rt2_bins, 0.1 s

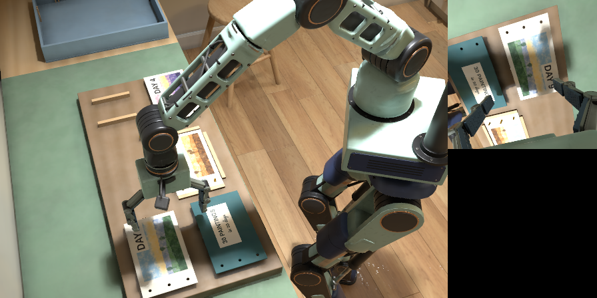R 451 335 77, -1 -1 -100, 86 50 -1, 138. Camera 204 962 1052, 13 -65 -75, -98 -20 0

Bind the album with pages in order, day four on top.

0 128 145 127 128 128 128 0
